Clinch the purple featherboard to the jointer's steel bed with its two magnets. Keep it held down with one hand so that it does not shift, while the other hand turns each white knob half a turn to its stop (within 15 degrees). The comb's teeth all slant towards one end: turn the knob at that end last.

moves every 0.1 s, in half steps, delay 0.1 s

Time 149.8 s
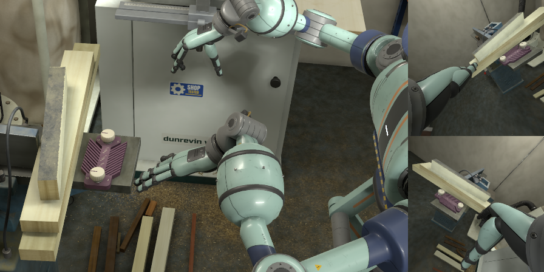C542 R510759604501600500400501508080t515488623i517606624m504561609r488562613e594750645 L506760501500600500600500493029t555396575i527359600m505346602r483355597e547730419

Ri498500500m502483469r502478458
Rr501496479 Li500499499
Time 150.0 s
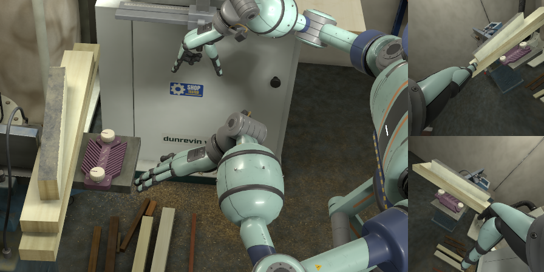C542 R510759604501600500400501508071t515488623i516604624m506544581r490540575e594750645 L506760501500600500600500493028t555396575i526361602m505346602r483355597e547730419

Rm500499494r500499493 Li500496495
Ri499500500m500500496r500500495
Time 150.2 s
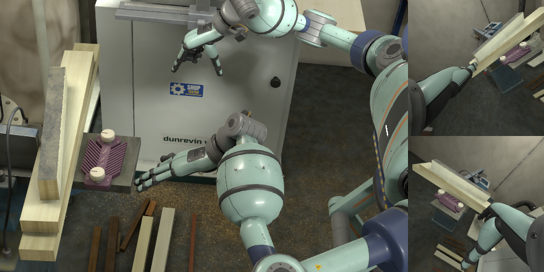C542 R510759604501600500400501508072t515488623i515605624m506544578r490539570e594750645 L506760501500600500600500493028t555396575i526360602m505346602r483355597e547730419

R493500490500498500500t500503501i500496501m500500497r500501496 L501508514500500502500
R474502476500496500500t500507501i500493501 L498524534500502504500
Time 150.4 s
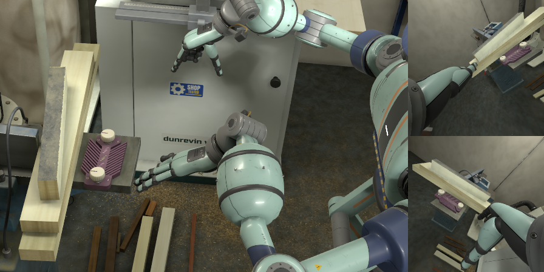C542 R509759603501600500400501507071t515488623i515604624m506544575r490540567e593750645 L506761502499600500600501493028t555396575i526360601m505346602r483355597e546731420

R451506457500494500500t500510501i500491501 L494544563500504506500
R432510440500490500500t500511500i500490500 L488560587501506508500i501497496
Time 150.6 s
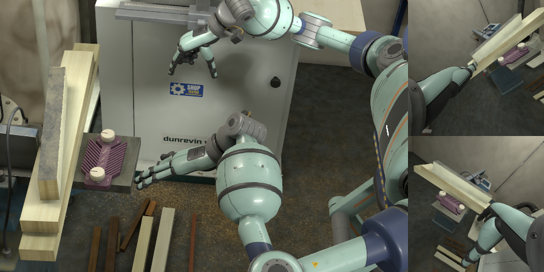C542 R504760599501600500400501505061t515495624i515598625m506544575r490540566e587751641 L505765508497600500600503491028t555396575i526360601m505346602r483355597e544733425

R421512431500490502500t500510500i500490500 L483568601501506510500
R421512431500490502500t500510500i500490500 L479566604503506510500e478534594
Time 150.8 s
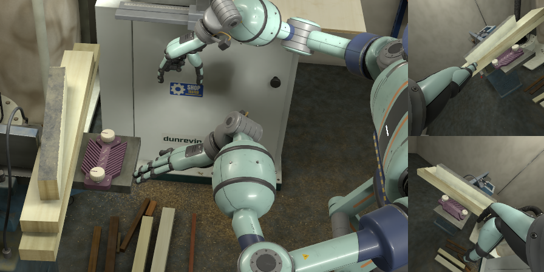C542 R495762592501600500400501501051t515501624i515591625m506544575r490540566e579752635 L502773519494600501599506489028t555396575i526360601m505346602r483355597e541738434

R421514429500488502500t500511500i500490500 L477564606503506510500
R423518429500488502500t500506500i500494500 L475560604503506512500i500497496
